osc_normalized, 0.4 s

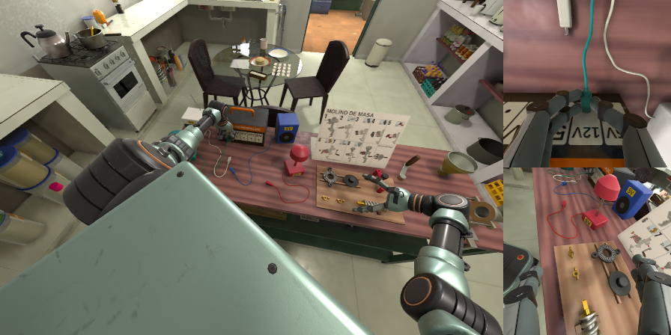R 625 -79 146, 0 77 -64, 92 25 30, 126, tips 0 -75 146, 12 74 147, -12 74 147. L 504 609 69, 19 11 -98, -50 87 0, 9, tips 0 12 145, 12 -15 146, -12 -14 147. Base. Camera 105 49 772, 41 38 -83, 68 -73 0

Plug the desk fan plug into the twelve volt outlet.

[-0.001, -0.002, 0.001, 0.000, 0.000, 0.000, -1.00, 0.000, 0.000, 0.000, 0.000, 0.000, 0.000, 0.000, 0.000, 0.000, 0.043, 0.025, 0.005, 0.000, 0.000, 0.000, 1.00, 0.000, 0.004, 0.007, 0.000, 0.000, -0.006, 0.000, 0.007, -0.007, 0.000, 0.000, 0.000]
